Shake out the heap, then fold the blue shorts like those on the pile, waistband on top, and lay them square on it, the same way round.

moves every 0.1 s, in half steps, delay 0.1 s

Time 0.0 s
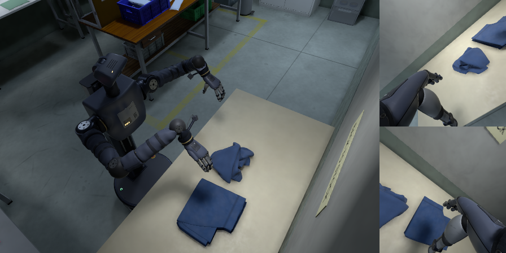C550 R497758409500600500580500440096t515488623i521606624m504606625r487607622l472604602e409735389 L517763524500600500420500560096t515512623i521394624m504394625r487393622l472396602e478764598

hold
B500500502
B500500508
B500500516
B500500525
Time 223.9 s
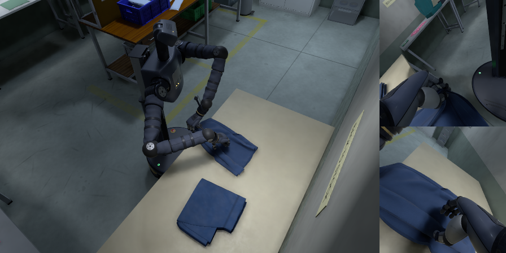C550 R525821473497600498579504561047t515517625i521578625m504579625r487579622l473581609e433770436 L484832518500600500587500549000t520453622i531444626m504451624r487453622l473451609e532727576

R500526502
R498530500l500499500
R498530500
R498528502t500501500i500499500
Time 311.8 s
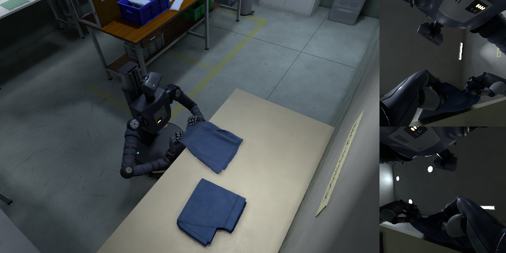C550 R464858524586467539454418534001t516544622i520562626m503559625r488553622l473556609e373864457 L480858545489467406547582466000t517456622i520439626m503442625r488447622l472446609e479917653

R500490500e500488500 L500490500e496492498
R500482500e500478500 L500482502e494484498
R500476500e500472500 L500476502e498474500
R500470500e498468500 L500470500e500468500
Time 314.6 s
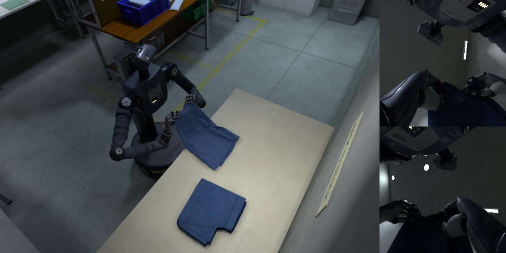C550 R464801524586467539454418534001t516544622i520562626m503558625r488553622l473556609e372809457 L480801545489467406547582466000t517456622i520439626m503443625r488447622l472446609e479863652

R500460500e498460500 L500460502e500460500
R500460500e500460500 L500458502e500460500
R500460500e500460500 L500460500e500460500
R500460502e500460500 L500462500e498460500
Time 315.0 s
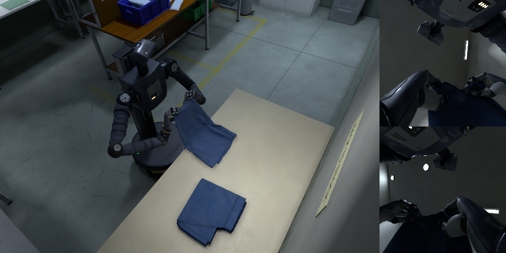C550 R464792524586467539454418534001t516544622i520562626m503558625r488553622l473556609e372800457 L480792545489467406547582466000t517456622i520439626m503443625r488447622l472446609e479854652

R500460502e500460500 L500460500e498460500
R500456500e498458500 L500456500e500460500
R500458500e498458500 L500458500e500460500
R498460500e498458500 L498460502e500460500
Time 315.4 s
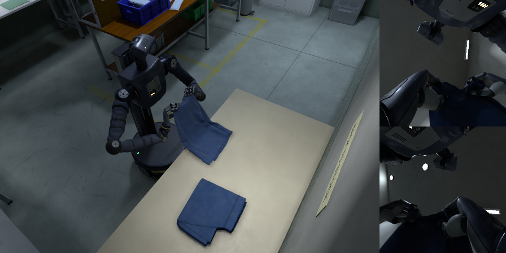C550 R464783524586467539454418534001t516544622i520562626m503558625r488553622l473556609e372791457 L480783545489467406547582466000t517456622i520439626m503443625r488447622l472446609e479845652

R498460500e498460500 L498462502e500460500
R500462500e500462500 L500462500e500460500
R500466502e502462500 L500466500e498460500
R500472502e502466500 L500474500e494464501
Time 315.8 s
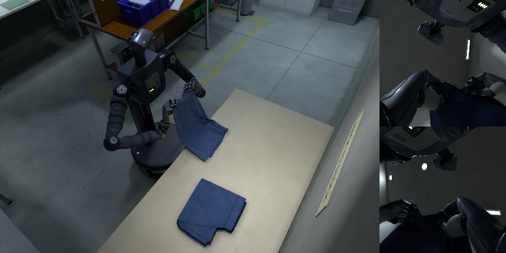C550 R464775524586467539454418534001t516544622i520562626m503558625r488553622l473556609e372782457 L480774545489467406547582466000t517456622i520439626m503443625r488447622l472446609e479836652

R500480500e500476500 L500482500e496474502
R500488500e500486500 L500486500e500486500
R500494500
hold
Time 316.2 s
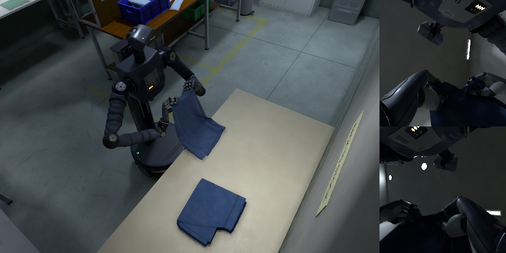C550 R464771524586467539454418534001t516544622i520562626m503558625r488553622l473556609e373777457 L480771545489467406547582466000t517456622i520439626m503443625r488447622l472446609e478830653

hold
hold
hold
R502498498505500506500 L500498500503500506500
R502496498509500513500 L502498498509500513500
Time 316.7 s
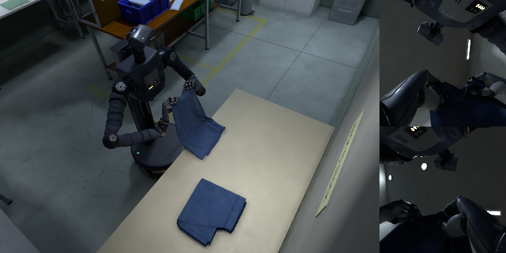C550 R464771524586467538454418533001t516544622i520562626m503558625r488553622l473556609e373777457 L480771545489468406546582466000t517456622i520439626m503443625r488447622l472446609e479830653

R502496498511500515500 L502496498511500515500
R502496498511500515500 L502496498511500515500
R504496498511500515500 L504498498511500515500
R504496496511500515500 L504498498511500515500
